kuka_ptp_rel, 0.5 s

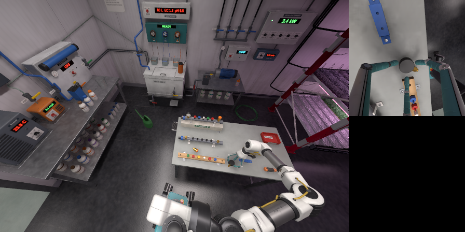R joints 93 61 -123 78 -74 68 43, 493 -394 37, -15 9 -98, -83 53 17, 56, tips 0 -35 200, 30 17 200, -30 17 200. Torso joints 464. Base. Camera 50 10 1121, 58 18 -80, 30 -96 -1

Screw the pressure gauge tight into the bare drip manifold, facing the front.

PTP_REL {A1 -1.25, A2 -0.30, A3 0.03, A4 -0.43, A5 0.02, A6 -1.05, A7 -0.17}
GRIP(31.1)
SET_thumb({thumb_x 0.0, thumb_y 10.3, thumb_z -1.8})
SET_index({index_x -12.4, index_y -6.7, index_z -3.2})
SET_middle({middle_x 12.4, middle_y -7.0, middle_z -3.2})
